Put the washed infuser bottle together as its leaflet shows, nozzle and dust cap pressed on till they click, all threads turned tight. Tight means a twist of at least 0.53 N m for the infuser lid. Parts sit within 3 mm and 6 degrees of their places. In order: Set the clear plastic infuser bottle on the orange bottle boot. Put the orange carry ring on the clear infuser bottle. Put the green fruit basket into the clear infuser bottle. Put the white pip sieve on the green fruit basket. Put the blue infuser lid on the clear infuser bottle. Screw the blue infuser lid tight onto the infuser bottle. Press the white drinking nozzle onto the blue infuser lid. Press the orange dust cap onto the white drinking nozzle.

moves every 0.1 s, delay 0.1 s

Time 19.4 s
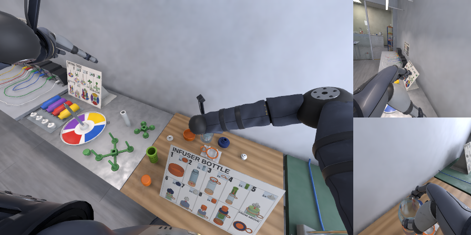C549 R539634359496580560600499508050t515513624i524577625m507578625r490542556l478541551e578556304 L421547356523567570586520453096t515512623i521394624m504394625r487393622l472396602e366531266

R462504525501486500500e478511505
R468504521500488500500e480507504
R476503515500491501500e484503503
R488502507
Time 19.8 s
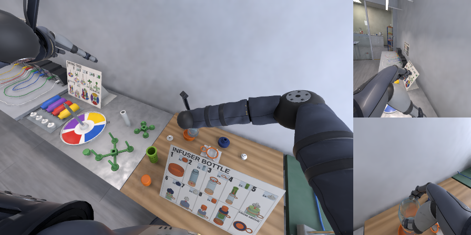C549 R521635370483580558596500528050t515512624i524577625m507578625r490542556l478541551e568560306 L421546356523567570586520453096t515512623i521394624m504394625r487393622l472396602e366531265

R497500502
hold
hold
hold
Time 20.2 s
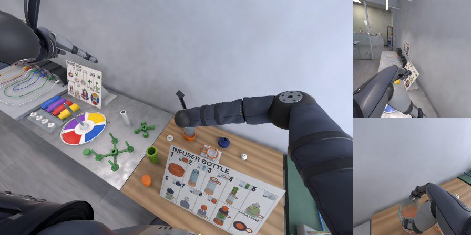C549 R518636372481580557595500532050t515512624i524577625m507578625r490542556l478541551e566561306 L421547356523567570586520453096t515512623i521394624m504394625r487393622l472396602e366531266

hold
R501503500499500500500
R502506501498500500500
R502508501498500500500
